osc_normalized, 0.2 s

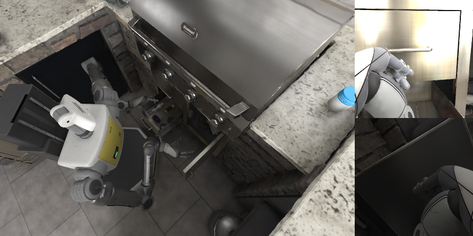R 518 59 325, 76 52 -39, 58 -81 6, 104, tips 9 -10 133, 25 112 135, 7 113 135, -11 113 131. L 244 369 249, 72 -11 -68, -52 -73 -43, 94, tips 9 10 133, 22 -112 135, 6 -87 131, -12 -95 132. Camera 523 -249 1395, -6 42 -90, 100 6 -4

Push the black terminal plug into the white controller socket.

[0.000, 0.000, 0.000, 0.000, 0.000, 0.000, -1.00, 0.000, 0.000, 0.000, 0.000, 0.000, 0.000, 0.000, 0.000, 0.000, 0.000, 0.000, 0.000, 0.000, 0.000, 0.000, 0.000, 0.000, 0.000, -0.41, 0.000, 0.000, 0.000, -0.013, 0.000, 0.000, 0.007, 0.113, -0.212, 0.007, 0.159, -0.303]
